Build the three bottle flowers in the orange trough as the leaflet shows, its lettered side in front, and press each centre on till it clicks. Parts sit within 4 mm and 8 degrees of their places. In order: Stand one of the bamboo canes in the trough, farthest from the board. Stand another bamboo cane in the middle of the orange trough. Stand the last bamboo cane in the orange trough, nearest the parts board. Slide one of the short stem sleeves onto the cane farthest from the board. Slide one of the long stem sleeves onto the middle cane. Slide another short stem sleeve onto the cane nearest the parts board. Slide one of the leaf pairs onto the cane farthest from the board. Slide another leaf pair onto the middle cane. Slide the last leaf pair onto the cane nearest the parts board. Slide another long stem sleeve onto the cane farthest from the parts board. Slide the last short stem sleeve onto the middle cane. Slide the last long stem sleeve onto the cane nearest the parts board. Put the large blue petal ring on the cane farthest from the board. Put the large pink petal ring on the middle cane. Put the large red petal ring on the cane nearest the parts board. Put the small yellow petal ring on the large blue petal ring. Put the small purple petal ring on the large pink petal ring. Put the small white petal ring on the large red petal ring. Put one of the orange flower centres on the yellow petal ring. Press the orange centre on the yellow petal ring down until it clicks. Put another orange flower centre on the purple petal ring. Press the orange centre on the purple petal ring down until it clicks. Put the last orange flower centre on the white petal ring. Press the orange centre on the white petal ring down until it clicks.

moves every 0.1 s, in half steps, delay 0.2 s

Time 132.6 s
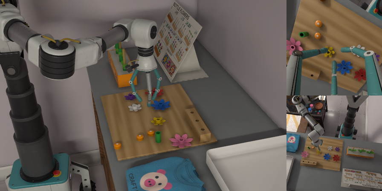C531 R497703565499600500483499599044t500472700i525514699m476514700e429621503

R530538389e473496476
R523530413
R516520437
R509510465
hold
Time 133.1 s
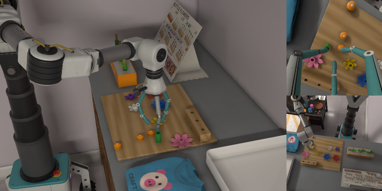C531 R504712542500600500482500598044t500472700i525514699m476514700e424621498

hold
hold
R497498503
hold
hold
hold
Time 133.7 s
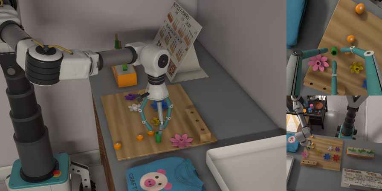C531 R505713538500600500482500598044t500472700i525514699m476514700e424621498

R497496503
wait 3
R499518502t500503500i498499500m503498500
R497538501t500509500i493496500m508495500
R497550501t500512500i490494500m511493500
R497544501t500510500i490494500m505497500
R497526501i496498500m505497500
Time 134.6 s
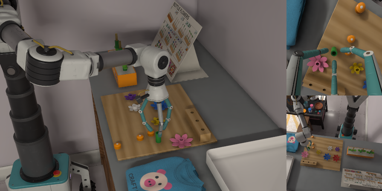C531 R505717539500600500482500598032t500479700i520512699m481511700e424623499

Ri496498500
Rt500504499i496498499m506497498
R497496503t500508497i491495497m510494496
R498482506t500509497i490494496m512493495
R496466511i489494496m511494496
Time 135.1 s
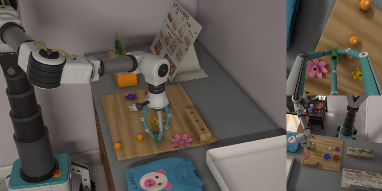C531 R504721539500600500482500598017t500486699i514508699m487507700e424624499

R490444532
R481432555i489493495
R472426583
R467428601
R464434615t500506498i491495497m509495497e525486518
